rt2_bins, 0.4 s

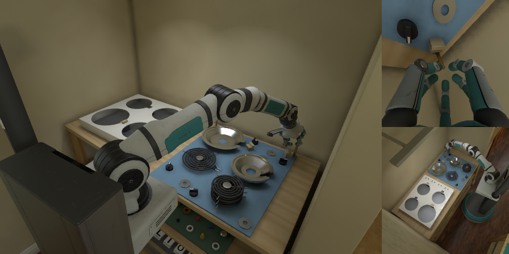R 858 -350 119, 53 -21 -82, 76 -32 57, 31, tips 0 -24 147, 23 -7 146, 14 19 146, -14 19 146, -23 -8 146. Base. Camera -243 -390 761, 74 43 -51, 52 -86 2

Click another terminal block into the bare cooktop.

0 128 129 128 128 128 128 204 128 128 128 128 128 128 128 128 128 128 128 128 128 128 128 127 109 128
